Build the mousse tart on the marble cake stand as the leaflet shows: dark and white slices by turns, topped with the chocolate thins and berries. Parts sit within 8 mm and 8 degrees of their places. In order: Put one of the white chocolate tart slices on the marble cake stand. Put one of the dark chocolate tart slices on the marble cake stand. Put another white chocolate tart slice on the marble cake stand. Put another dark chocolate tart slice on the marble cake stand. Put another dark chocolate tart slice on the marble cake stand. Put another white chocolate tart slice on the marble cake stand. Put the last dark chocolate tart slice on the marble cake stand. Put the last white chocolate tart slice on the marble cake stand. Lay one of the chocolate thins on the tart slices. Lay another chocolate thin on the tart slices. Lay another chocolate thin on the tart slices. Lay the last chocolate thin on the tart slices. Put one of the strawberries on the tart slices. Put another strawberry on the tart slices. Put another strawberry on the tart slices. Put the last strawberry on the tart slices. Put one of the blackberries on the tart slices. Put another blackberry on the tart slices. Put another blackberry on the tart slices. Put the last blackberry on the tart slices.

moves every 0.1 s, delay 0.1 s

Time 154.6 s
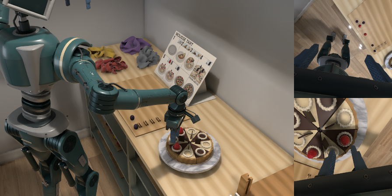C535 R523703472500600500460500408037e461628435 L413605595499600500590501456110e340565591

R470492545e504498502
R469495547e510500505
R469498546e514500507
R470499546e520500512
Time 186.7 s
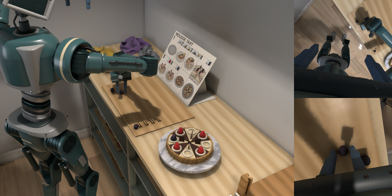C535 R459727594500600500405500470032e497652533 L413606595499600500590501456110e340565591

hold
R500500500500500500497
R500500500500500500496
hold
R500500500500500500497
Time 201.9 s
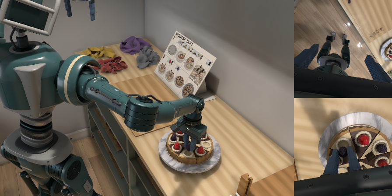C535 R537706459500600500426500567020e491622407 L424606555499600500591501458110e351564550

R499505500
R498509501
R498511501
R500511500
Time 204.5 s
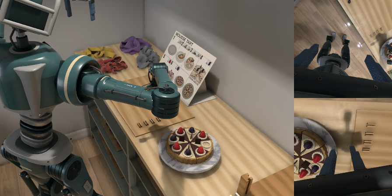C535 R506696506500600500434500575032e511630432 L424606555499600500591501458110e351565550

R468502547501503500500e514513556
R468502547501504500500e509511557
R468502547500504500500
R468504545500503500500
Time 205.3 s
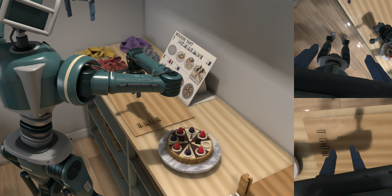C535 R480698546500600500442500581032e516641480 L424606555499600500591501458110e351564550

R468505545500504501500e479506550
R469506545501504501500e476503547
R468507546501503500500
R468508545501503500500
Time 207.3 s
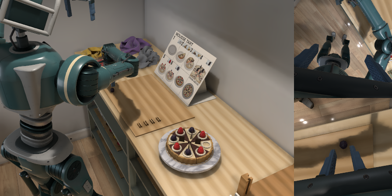C535 R445717600500600500454500589032e476652532 L424606555499600500591501458110e351564550

R501518501
R501518500
R500515500
R500511500
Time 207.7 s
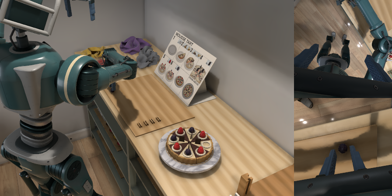C535 R446725600500600500454500589032e474655532 L424606555499600500591501458110e351564550

R500506500
R500503500
hold
hold
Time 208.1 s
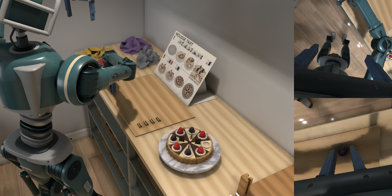C535 R446727600500600500453500588032e473656532 L424606555499600500591501458110e351564550

R500500500500500500497
hold
R500500500500500500497
hold
R500500500500500500497
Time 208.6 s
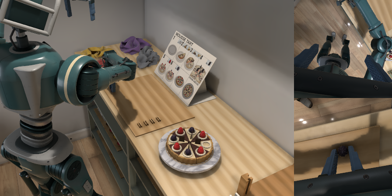C535 R446727600500600500453500588026e473656532 L424606555499600500591501458110e351564550

hold
R500500500500500500497
hold
hold
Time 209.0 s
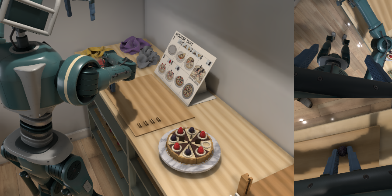C535 R446727600500600500453500588021e473656532 L424606555499600500591501458110e351564550

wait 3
R501491499
R504481497
R512473489
R521471478500501500500
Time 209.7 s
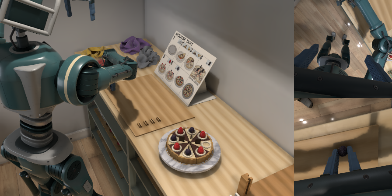C535 R446723600500600500453500588021e475655531 L424606556499600500591501458110e351564550

R530473469
R534478464500501500500
R537483461499502500500
R538486459499502500500
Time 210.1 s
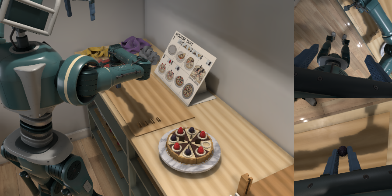C535 R457713588500600501454499589021e491650521 L424606555499600500591501458110e351564551

R538488459499502500500
R538490459
R539491459500502500500
R539492459
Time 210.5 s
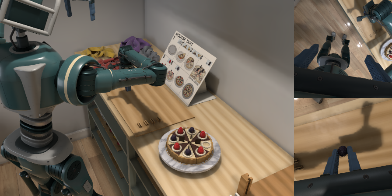C535 R472707570500600500457500590021e506647504 L424606555499600500591501458110e351564551

R538493459499501500500
R538493459499502500500
R538493458
R538494458499501500500
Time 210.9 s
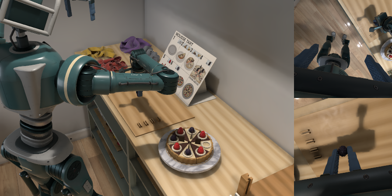C535 R487704553500600501459499591021e515644483 L424606556499600500591501458110e351564551

R539495458499502500500
R539495459
R538495459500502500500
R538495458
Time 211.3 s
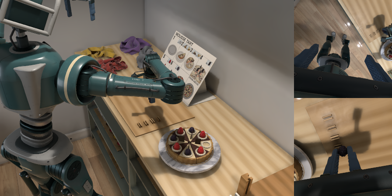C535 R503702535500600500461500592021e518639462 L424606555499600500591501458110e351564551

R538495458500502500500
R538496459
R538496459499502500500
R539497458
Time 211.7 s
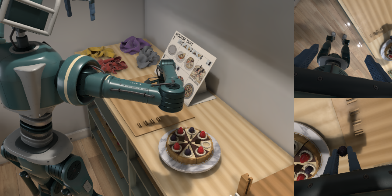C535 R518700517500600501464499593021e515634443 L424606555499600500591501458110e351564551

R538497458500502500500
R538498458500502499500e489492471
R538498459e488494476
R538499459500501500500e490496481
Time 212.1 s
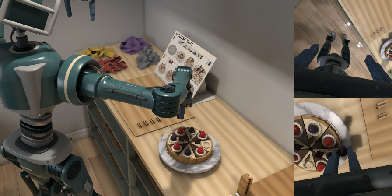C535 R534699499500600500466500594021e510629430 L424606555499600500591501458110e351564551

R538501458500502500500
R537502459500502500500
R533506463
R528510469499501499500
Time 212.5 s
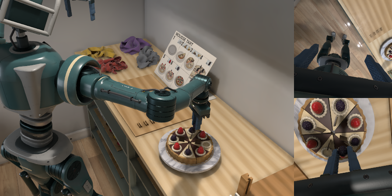C535 R549699482500600501468499595021e506627423 L424606555499600500591501458110e351565550

R519515480499501499500
R510516490
R503511497
hold
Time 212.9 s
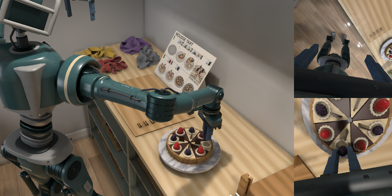C535 R558705472500600500469500595021e506627423 L424606555499600500591501458110e351565550

hold
hold
R501505500
R502510500
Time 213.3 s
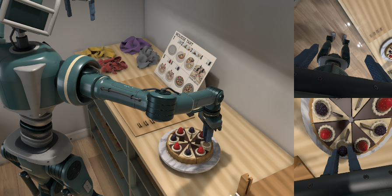C535 R558706472500600500469500595021e506627424 L424606555499600500591501458110e351565550

R502512500
R501512500
R501510500
R500507500501501500511
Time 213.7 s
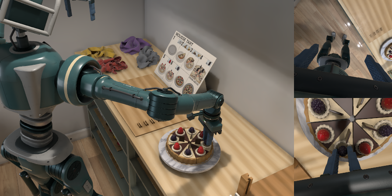C535 R558711472500600500469500595021e507628425 L424606555499600500591501458110e351565550

hold
R500500500500500500500
R500500500
hold
hold
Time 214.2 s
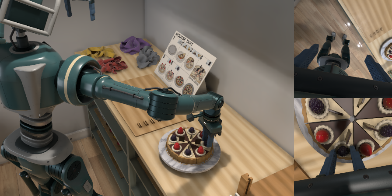C535 R558712472500600500470500595032e507628425 L424606555499600500591501458110e351565550

hold
R500493500
R500484500
R500473500
R499465500500500500540e494499490
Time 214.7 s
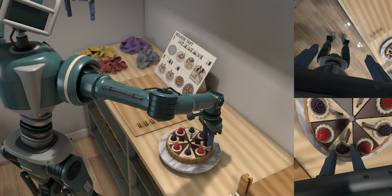C535 R558709472500600500470500595032e507627425 L424606555499600500591501458110e351565550

R497462500500500500540
R493463500500500500540
R486468499500500500534
R479473498
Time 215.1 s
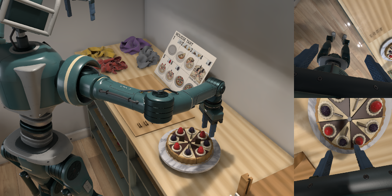C535 R557694472500600500470500595055e504626420 L424606555499600500591501458110e351565550

R474478498
R473482498
R479487498
R486492499
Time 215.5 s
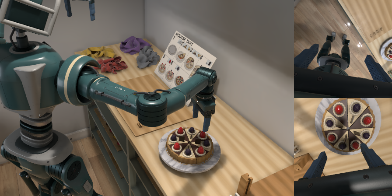C535 R547684471501600500470500595080e498624414 L424606555499600500591501458110e351565550

hold
R498499500
Re501503501
hold
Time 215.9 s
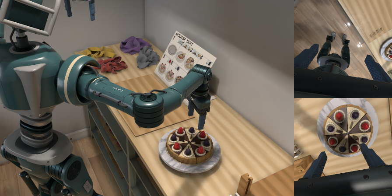C535 R543682471501600500470500595080e497623412 L424606555499600500591501458110e351565550

hold
hold
hold
hold
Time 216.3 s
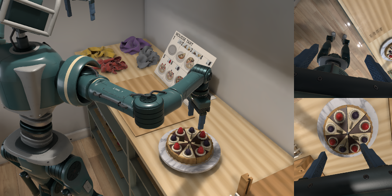C535 R543682471500600500470500595080e497624412 L424605555499600500591501458110e351565550

hold
hold
hold
hold
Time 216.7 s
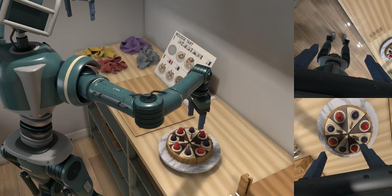C535 R543682471500600500470500595080e497624412 L424606555499600500591501458110e351565550

hold
hold
hold
hold
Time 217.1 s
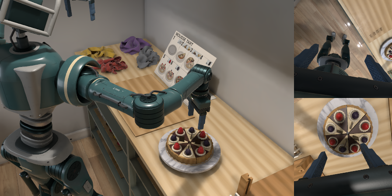C535 R543682471500600500470500595080e497624412 L424606555499600500591501458110e351565550

done
